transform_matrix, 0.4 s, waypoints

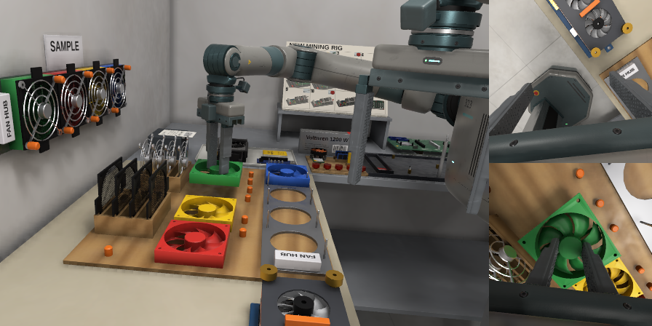R 665 -136 81, 0 0 -100, -71 70 0, 39. L 369 319 225, 0 0 -100, 87 -50 0, 128. Base. Camera 555 778 385, 4 -95 -30, -100 -7 6
right matrix: -0.705 -0.710 0.001 0.665 -0.710 0.705 -0.002 -0.136 0.001 -0.002 -1.000 0.081; gripper: 0.039
left matrix: 0.495 0.869 -0.001 0.369 0.869 -0.495 0.000 0.319 -0.001 -0.001 -1.000 0.225; gripper: 0.128
base: 0.000 0.000 0.000

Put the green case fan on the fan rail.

right matrix: -0.704 -0.710 -0.001 0.568 -0.710 0.704 -0.003 -0.014 0.003 -0.002 -1.000 0.101; gripper: 0.029
left matrix: 0.495 0.869 -0.001 0.369 0.869 -0.495 0.000 0.320 -0.001 -0.001 -1.000 0.225
